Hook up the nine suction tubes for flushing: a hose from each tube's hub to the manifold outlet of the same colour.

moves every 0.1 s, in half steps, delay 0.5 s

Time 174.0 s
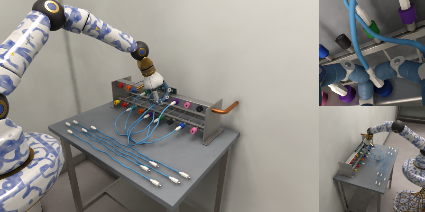C524 R500591476536592513508483598007t500489631i513505632m492496630e412500436

R497500497t500510495i484493490m511502492
R493500494t500508495i485494491m510502493
Rt500507496i486493492m510502494
Rm510501494
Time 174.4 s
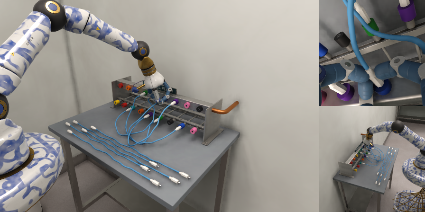C524 R501591476536592513508483598007t500489631i513505632m492496630e412500436

Rt500505497i487492493m509501495
hold
Ri488493493m508501495
R497500497t500501498i492495494m504503497
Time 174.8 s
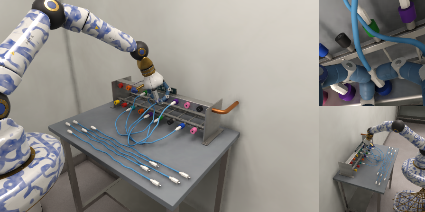C524 R500591476536592513508483598006t500490631i513508633m491498631e411499435

R495500497t500493500i500499497m496508499
R495500495t500488502i506502499m491511501
R494498492t500488502i507502499m491511501
R493496494i506503500m492509502
R492494492m496504501
R485484480500502502500t500500499i501501500m499501500
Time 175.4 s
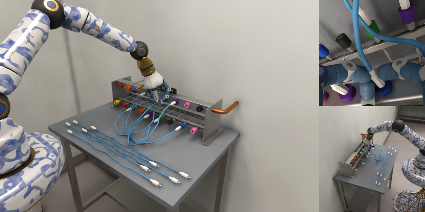C524 R500591476536592513508483598007t500490631i513509634m490499632e411498435

R478474466501504502500
R473470450504514501500
R476472440506526501500e465468477
R485484438505532503500e471480484
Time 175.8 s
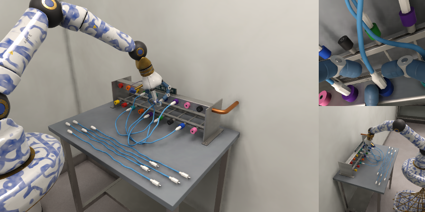C524 R498591474536592513508483598028t500478633i519511632m481511633e410497434

R497496439505536505500e486490490
R507504440507536506500e497496497
R512510443507536506500e506500501
R516518446507536506500e514506503
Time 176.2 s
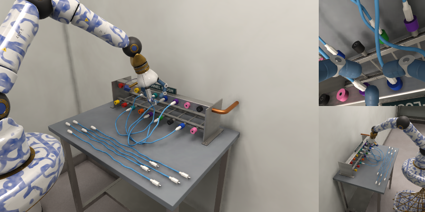C524 R494586466537592513516480597029t500478632i520511632m480511633e406491430

R519522447507536506500
R519522447506536508500
R521522450506536508500
R521524450506536508500
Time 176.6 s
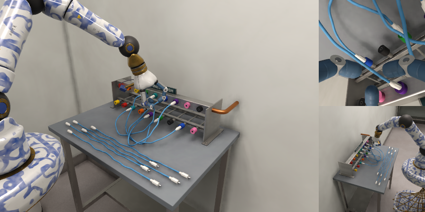C524 R493585452536593508541476588029t500478632i520511632m480511632e402487427

R521524448504536507500
R521522448504536509500
R521522450506534510500
R521522448506534510500
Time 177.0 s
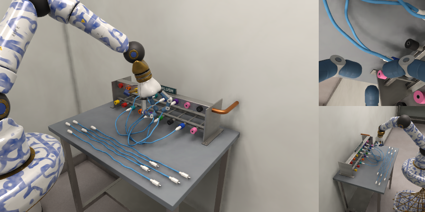C524 R497590441533594504564475572029t500478632i520511632m480511632e406489427

R521522448506536510500
R521522448505536512500e545528503
R521522448505534512500e546530499
R521522448505534512500e549528494
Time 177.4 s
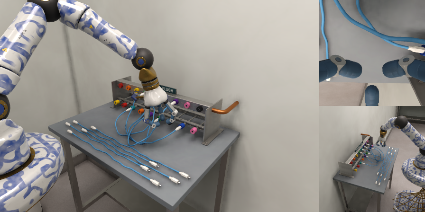C524 R501595429527596499583477551029t500478632i520511632m480511632e413493429

R521524448505534514500
R521524450505534514500
R521526448505534514500
R522528444505532514500
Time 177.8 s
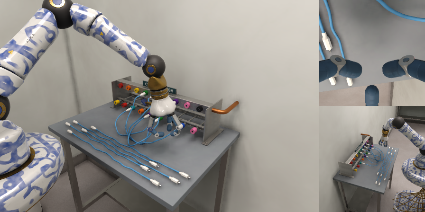C524 R506600418519598498595482526029t500478632i520511632m480511632e423498429

R525532440505528512500
R522532444502518507500
R518528453501508502500
R509516473
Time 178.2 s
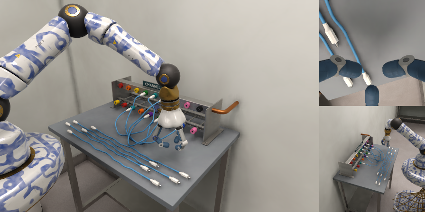C524 R510605407508600498600492500029t500478632i520511632m480511632e434504426

R504504491500500500500
hold
R500500500
R500502500
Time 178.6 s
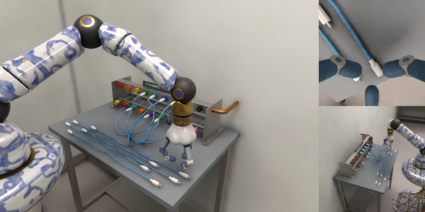C524 R515612394501600500598499482029t500478632i520511632m480511632e446511420

R498514500e502512507
R499528498500498500500
R499538498
R500538498
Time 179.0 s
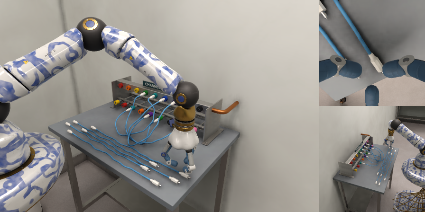C524 R516613392500600500598500482029t500478632i520511632m480511632e449513418

R500532498
R500522500
R500510500
hold
